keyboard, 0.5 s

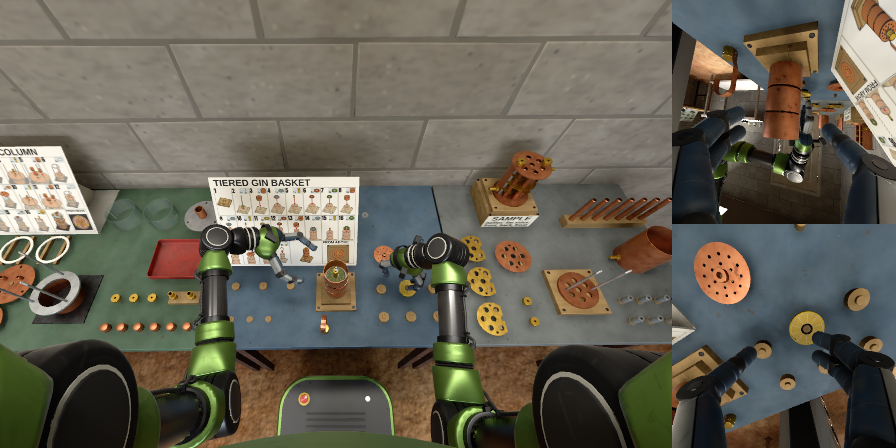R 186 840 334, 0 100 -1, 91 -1 -41, 60, tips 0 -39 146, 12 39 146, -12 39 147. L -85 762 349, 81 51 -29, 33 1 94, 85, tips 0 52 146, 12 -50 147, -12 -50 147. Base. Head 0 58. Camera 912, 0 85 53, 100 0 0

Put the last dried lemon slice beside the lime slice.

R> d18 f14 s5
